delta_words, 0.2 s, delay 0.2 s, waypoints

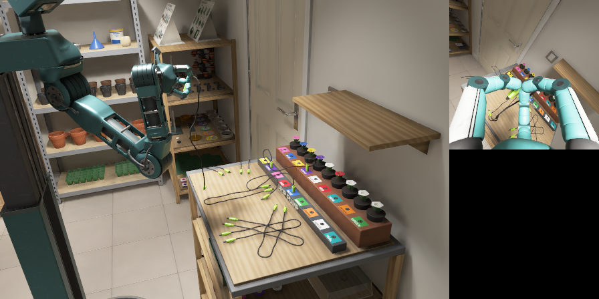R -135 311 1198, 64 34 69, 73 0 -68, 2, tips 0 -14 138, 4 2 137, -8 4 138. Base. Camera 808, -2 43 90, 100 5 0

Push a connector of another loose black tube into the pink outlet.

R left 6 down 5 away 2 ccw 1 close 2t500505497i495497496m506496496 B500500500
